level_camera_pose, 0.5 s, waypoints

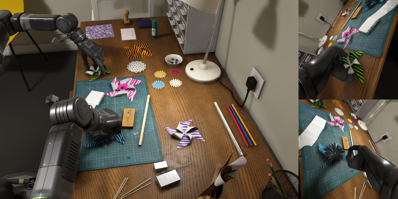R -136 632 523, 0 100 0, 58 0 81, 0, tips 33 78 94, 29 110 121, 5 40 64, -10 37 59, -22 38 55. L -242 687 949, 8 100 2, -86 6 50, 51, tips 15 -1 125, 15 -91 125, 6 -44 74, -10 -40 66, -21 -39 59. Camera 1454, 0 68 74, 100 0 0
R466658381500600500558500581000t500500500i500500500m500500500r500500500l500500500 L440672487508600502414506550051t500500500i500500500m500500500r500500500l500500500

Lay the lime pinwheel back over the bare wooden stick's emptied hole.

Ri500499501m501501500 L440672487508600502414506550020t500486500i500514500m500500497r500500497l500500498
